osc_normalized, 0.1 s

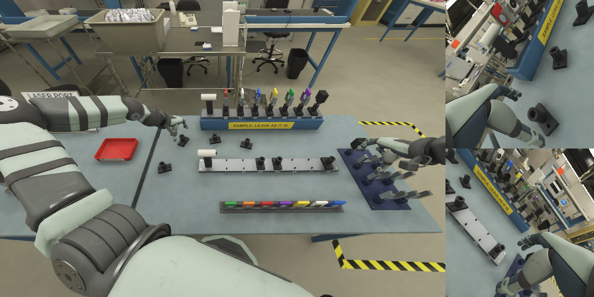R 523 -329 192, -1 0 -100, 93 36 -1, 73, tips 12 -3 104, 20 82 105, 5 82 105, -9 34 56. L 506 381 70, 0 0 -100, -100 8 -1, 77, tips 13 6 105, 20 -84 106, 5 -84 105, -9 -33 55. Base. Head 20 54. Camera 123 25 597, 56 20 -81, 34 -94 0

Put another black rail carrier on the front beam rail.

[0.000, 0.000, 0.000, 0.000, 0.000, 0.000, -0.81, 0.000, 0.000, 0.000, 0.000, 0.000, 0.000, 0.000, 0.000, 0.000, 0.000, 0.000, 0.000, -0.009, -0.011, -0.067, -0.001, 0.001, 0.014, -0.92, 0.000, 0.000, 0.000, 0.000, 0.000, 0.000, 0.000, 0.000, 0.000, 0.000, 0.000, 0.000, 0.000, 0.000, 0.000, 0.000, 0.000]
